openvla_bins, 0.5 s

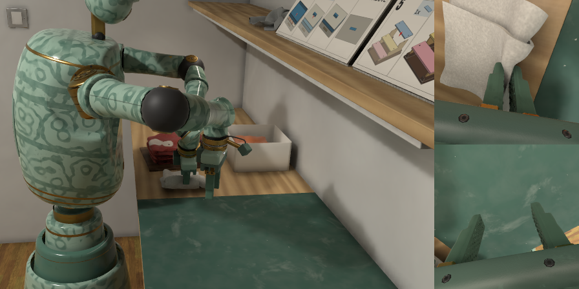R -12 119 1269, -5 94 35, -22 33 -92, 60. L -101 112 1548, -10 75 65, 12 66 -74, 9. Base. Camera 693, 5 -94 -35

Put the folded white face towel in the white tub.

128 128 128 128 128 128 138 136 67 131 136 143 134 10 128 128 128
